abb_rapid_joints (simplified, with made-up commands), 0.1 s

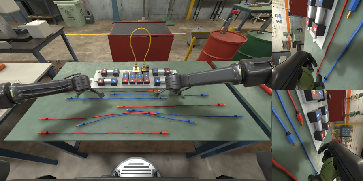R joints 104 37 -124 112 -132 87 -114, 493 -273 63, -6 -64 -77, 99 4 -11, 47, tips 15 5 123, 15 89 124, 6 43 74, -10 40 66, -22 39 59. L joints 86 54 -104 111 35 -89 49, 496 341 57, -7 66 -75, -99 1 10, 13, tips 17 -27 106, 17 -67 108, 6 -43 74, -10 -41 66, -21 -39 60. Torso joints 411. Base. Head 0 49. Camera 101 -10 527, 66 1 -75, 0 -100 -1
T_ROB_R: MoveAbsJ [103.7,36.7,-123.9,112.0,-131.8,87.1,-114.2], v10, fine, tool0;
T_ROB_R: g_MoveTo 46.7;
T_ROB_R: Set_thumb [15.0,4.6,123.3];
T_ROB_R: Set_index [15.1,89.0,123.8];
T_ROB_R: Set_middle [6.4,43.5,74.2];
T_ROB_R: Set_ring [-9.9,39.9,65.8];
T_ROB_R: Set_little [-21.6,39.2,59.1];
T_ROB_L: MoveAbsJ [86.3,54.1,-103.8,111.4,34.7,-88.9,49.0], v10, fine, tool0;
T_ROB_L: g_MoveTo 12.8;
T_ROB_L: Set_thumb [17.5,-27.3,106.5];
T_ROB_L: Set_index [17.5,-66.9,107.6];
T_ROB_L: Set_middle [6.4,-43.2,74.3];
T_ROB_L: Set_ring [-9.9,-40.5,65.8];
T_ROB_L: Set_little [-21.5,-39.3,59.9];
Set_torso [410.8];
Set_base [0.0,0.0,0.0];
Set_head [0.0,48.7];

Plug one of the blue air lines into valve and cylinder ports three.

T_ROB_R: MoveAbsJ [103.7,36.9,-123.9,112.1,-131.9,87.1,-114.2], v300, fine, tool0;
T_ROB_R: Set_thumb [15.1,4.5,123.3];
T_ROB_R: Set_index [14.9,88.6,123.0];
T_ROB_R: Set_middle [6.4,43.1,74.2];
T_ROB_R: Set_ring [-9.9,40.0,65.5];
T_ROB_R: Set_little [-21.5,39.2,59.0];
T_ROB_L: MoveAbsJ [86.3,54.1,-103.8,111.5,34.7,-89.1,49.1], v300, fine, tool0;
T_ROB_L: Set_thumb [17.1,-26.5,106.8];
T_ROB_L: Set_index [17.1,-67.3,107.6];
T_ROB_L: Set_middle [6.4,-43.2,74.2];
T_ROB_L: Set_ring [-9.9,-40.6,66.0];
T_ROB_L: Set_little [-21.2,-39.3,59.4];
Set_base [-1.0,43.4,0.0];
